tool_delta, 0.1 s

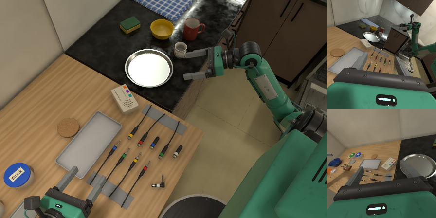R 137 700 572, -93 37 5, 13 20 97, 110. L -155 697 174, 39 29 87, 91 -24 -33, 80. Camera 999, 6 87 49, 100 -7 0

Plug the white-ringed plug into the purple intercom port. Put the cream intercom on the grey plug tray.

R487493544482495507500 L460516531511493501500
